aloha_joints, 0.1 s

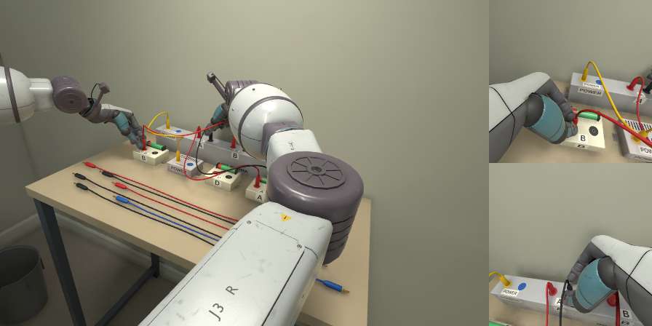R joints 131 15 -92 54 91 -44 58, 1045 103 121, 0 60 -80, 100 -5 -4, 9, tips 21 37 153, 23 79 155, 9 54 92. L joints 131 59 -98 89 82 -41 71, 923 313 57, 16 -59 -79, -92 -37 10, 0, tips 20 -46 153, 26 -70 156, 9 -56 79. Torso joints 287. Base. Camera 260 -314 483, 82 30 -48, 40 -91 11
[2.290, 1.027, -1.710, 1.552, 1.431, -0.722, 1.247, 0.00, 0.020, -0.046, 0.153, 0.026, -0.070, 0.156, 0.009, -0.056, 0.079, 2.278, 0.254, -1.604, 0.951, 1.588, -0.761, 1.005, 0.08, 0.021, 0.037, 0.153, 0.023, 0.079, 0.155, 0.009, 0.054, 0.092, 0.287, 0.000, 0.000, 0.000]

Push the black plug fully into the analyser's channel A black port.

[2.288, 1.024, -1.711, 1.550, 1.428, -0.719, 1.250, 0.00, 0.027, -0.067, 0.146, 0.028, -0.050, 0.148, 0.009, -0.056, 0.079, 2.276, 0.251, -1.603, 0.946, 1.589, -0.761, 1.002, 0.08, 0.021, 0.037, 0.153, 0.023, 0.079, 0.155, 0.009, 0.054, 0.093, 0.287, 0.000, 0.000, 0.000]
